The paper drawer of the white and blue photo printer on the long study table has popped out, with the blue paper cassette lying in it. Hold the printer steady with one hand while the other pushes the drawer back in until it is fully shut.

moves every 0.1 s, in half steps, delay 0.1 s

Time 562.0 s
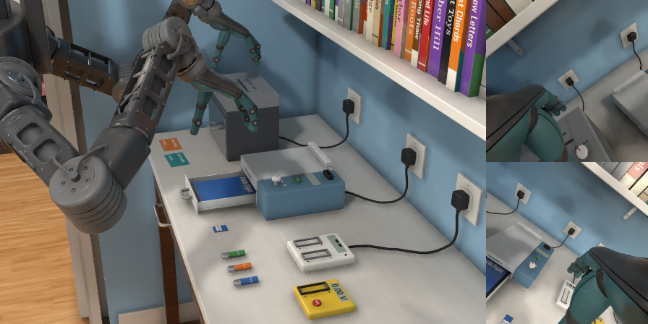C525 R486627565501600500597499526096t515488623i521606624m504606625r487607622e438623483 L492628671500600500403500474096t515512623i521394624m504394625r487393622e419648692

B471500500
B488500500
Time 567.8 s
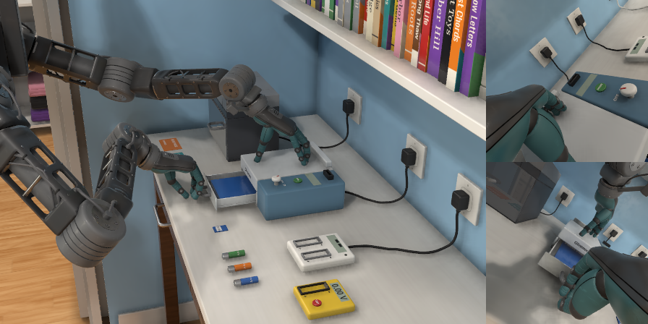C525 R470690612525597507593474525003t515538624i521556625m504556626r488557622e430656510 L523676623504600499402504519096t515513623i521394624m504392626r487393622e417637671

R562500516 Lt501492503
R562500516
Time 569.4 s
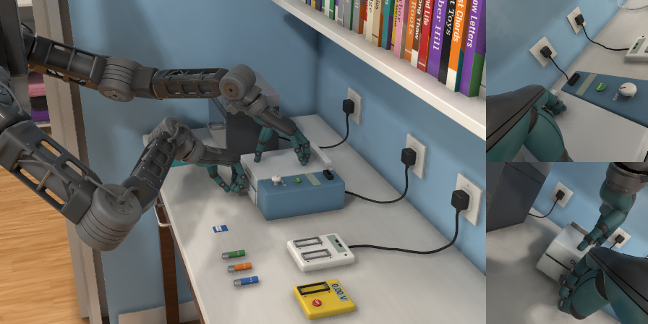C525 R492690618525597507593474525000t515538624i521554625m504551623r488557622e436654518 L523676623503600499402503519096t515513623i521394624m504392625r487393622e417637670

R479498491t500483500i501518501m499527504r500511500 L498512502t501490503
R456492484t500472500i501535499m499543501r500525500 L498506502e501496506
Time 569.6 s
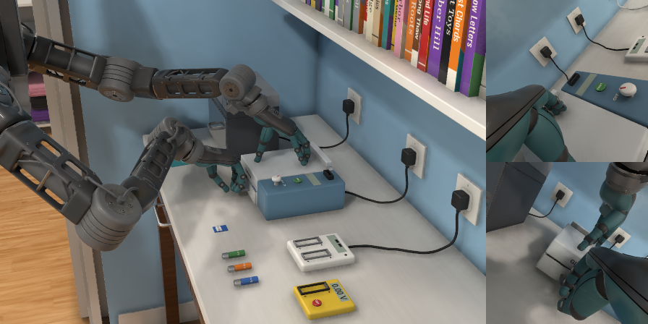C525 R490689617525596507593474525015t515532624i521562625m503562625r488562622e436654518 L523676623503600499402503519096t515512623i521394624m504393625r487393622e417637670

R435480478t500465500i500534500m500547497r500532500 L493482503m500507501e504482521
R422466475t500469499i499531499m502542494r500530501e491492467 L489450506t501493502
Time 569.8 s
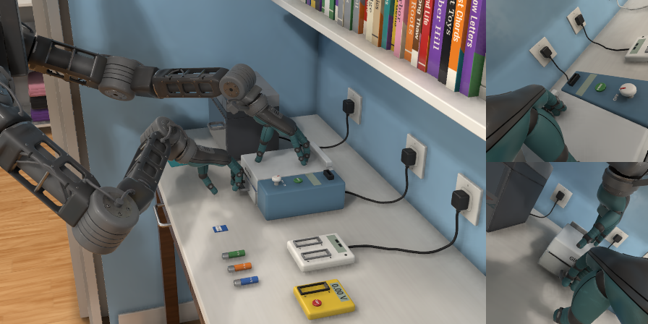C525 R486688616525597507593474525052t515516625i522581625m503586626r488576622e435654516 L523675623503600499402503519096t515509624i521394624m504396626r487393622e417636671

R426452473i499516500m501517499r500521500 L477420511t500501500m500499500
R440444475t500488498m500500502r500511499 L466410517t499507498m500495499
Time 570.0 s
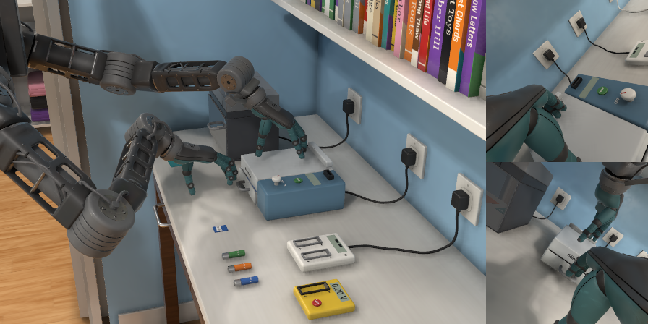C525 R477684613525596508593474525096t515496624i521601625m504613622r488596623e434654513 L521669624503600499402503519092t516504625i521394624m504399626r487393622e418634674

R455448480i500503499m500493503r500508499 L456424521t499507498m500495499
R470460485m500495502 L456444521t500505498
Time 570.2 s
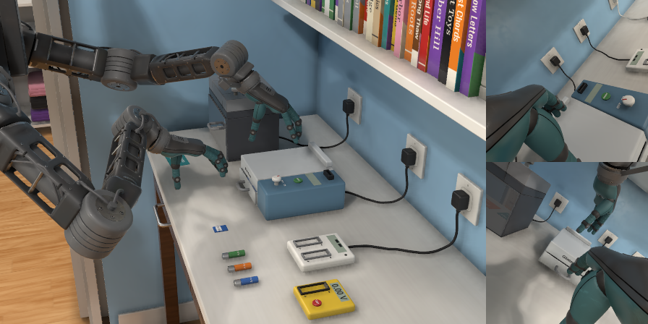C525 R471678610525596508593474525096t515489623i521603625m504610624r488603622e433653510 L517659626503600499402503519096t515509624i521394624m504396626r487393622e417633678

R486478491 L472470514
hold
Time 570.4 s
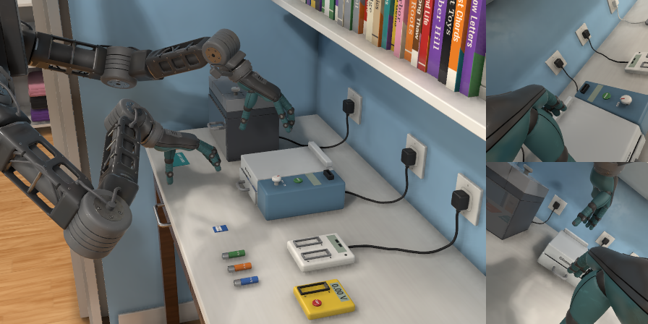C525 R469674609525596508593474525096t515488623i521606624m504607625r488607622e433652509 L513654628503600499402503519096t515511623i521394624m504394625r487393622e416633683

R500498498
hold
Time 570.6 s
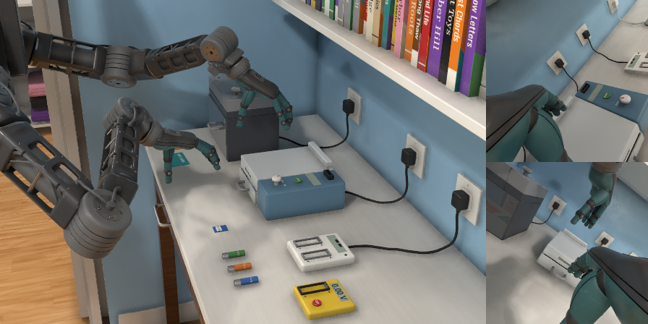C525 R469674609525597507593474525096t515487623i521606624m504607625r488607622e433651509 L512654628503600499402503519096t515512623i521394624m504394625r487393622e416633684

hold
hold
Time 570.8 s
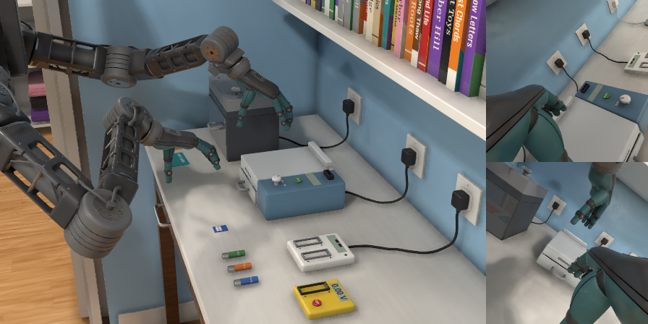C525 R469674609525597507593474525096t515487623i521606624m504607625r488607622e433651509 L512654628503600499402503519096t515512623i521394624m504394625r487393622e416632684

hold
hold
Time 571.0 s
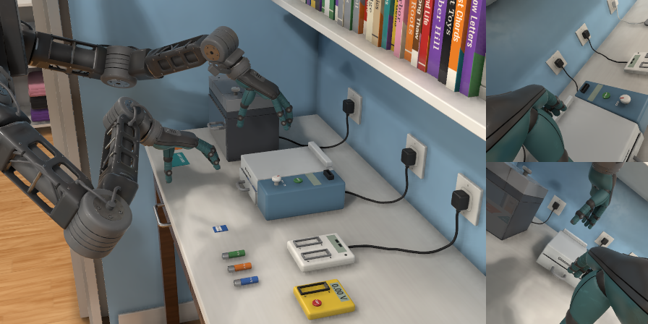C525 R469674609525597507593474525096t515487623i521606624m504607625r488607622e433651509 L512654628502600499402503519096t515512623i521394624m504394625r487393622e416632684

hold
hold
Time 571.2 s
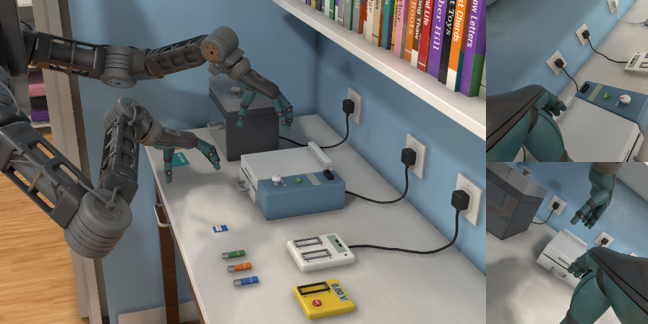C525 R469674609525597507593474525096t515487623i521606624m504607625r488607622e433651509 L512654628502600499402503519096t515512623i521394624m504394625r487393622e416632684

hold
hold
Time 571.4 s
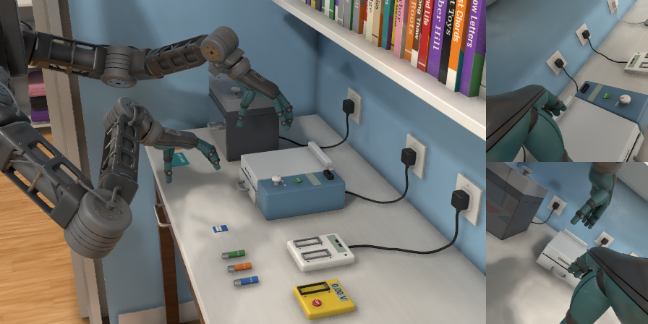C525 R469674609525597507593474525096t515487623i521606624m504607625r488607622e433651509 L512654628502600499402503519096t515512623i521394624m504394625r487393622e416632684

L498500500
hold
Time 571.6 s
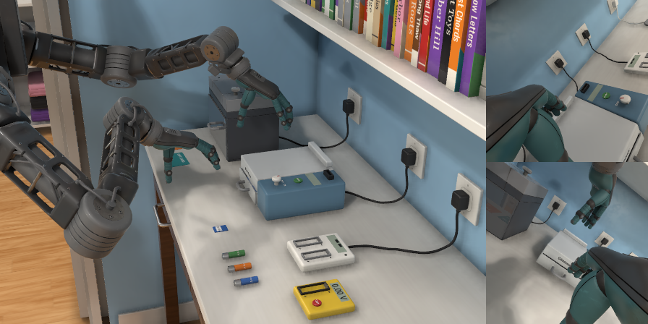C525 R469674609525597507593474525096t515487623i521606624m504607625r488607622e433651509 L512654628503600499402503519096t515512623i521394624m504394625r487393622e416632684

hold
hold
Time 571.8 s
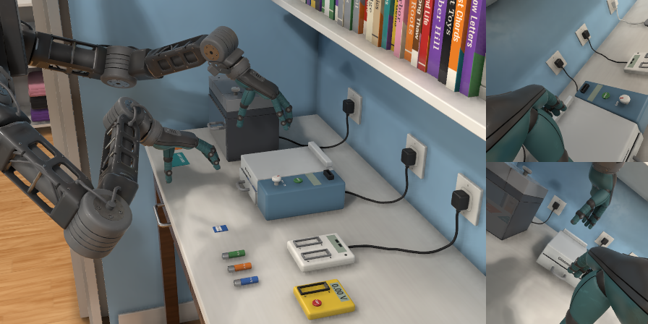C525 R469674609525597507593474525096t515487623i521606624m504607625r488607622e433651509 L512654628503600499402503519096t515512623i521394624m504394625r487393622e416632684

hold
hold
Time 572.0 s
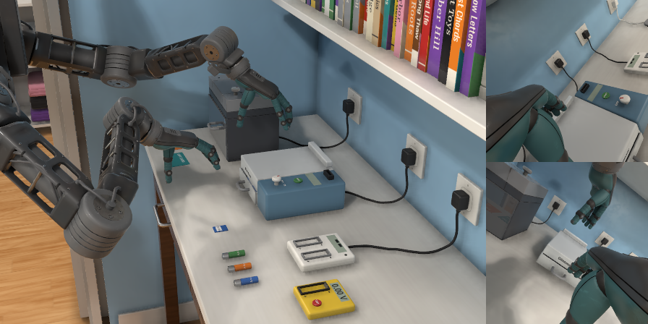C525 R469674609525597507593474525096t515487623i521606624m504607625r488607622e433651509 L512654628503600499402503519096t515512623i521394624m504394625r487393622e416633684

hold
hold
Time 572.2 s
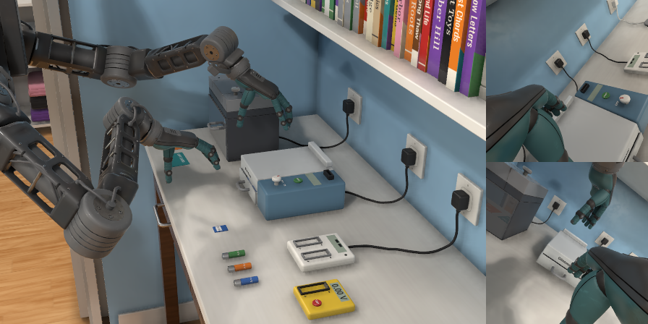C525 R469674609525597507593474525096t515487623i521606624m504607625r488607622e433651509 L512654628502600499402503519096t515512623i521394624m504394625r487393622e416633684

hold
hold
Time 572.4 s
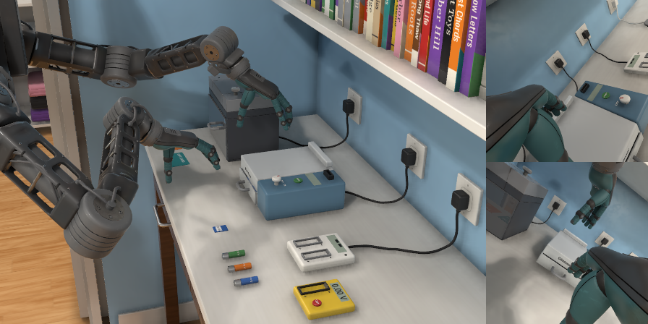C525 R469674609525597507593474525096t515487623i521606624m504607625r488607622e433651509 L512654628502600499402503519096t515512623i521394624m504394625r487393622e416633684

hold
hold
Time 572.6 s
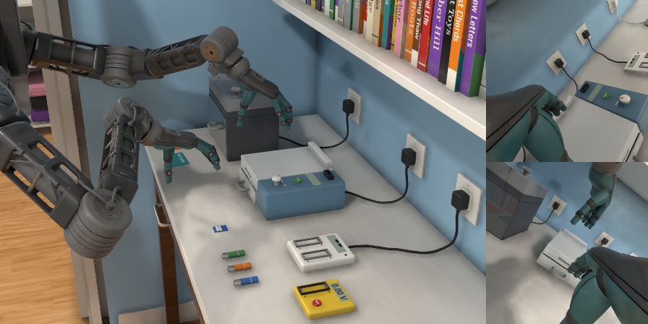C525 R469674609525597507593474525096t515487623i521606624m504607625r488607622e433651509 L512654628502600499402503519096t515512623i521394624m504394625r487393622e416633684

done
